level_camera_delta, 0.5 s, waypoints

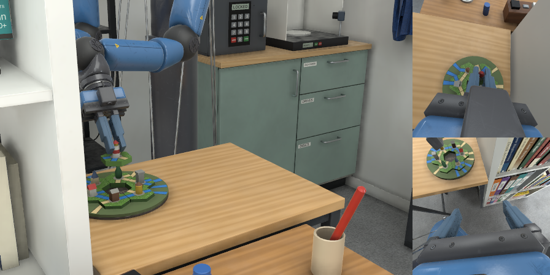R -422 357 1255, 21 78 -59, -87 -12 -47, 94. L -185 372 1022, 33 74 -58, -86 -1 -50, 14. Base. Camera 498, 0 33 94, 100 -1 0

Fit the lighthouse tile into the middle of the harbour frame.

R500500499 L494554526500487500486 B500500500
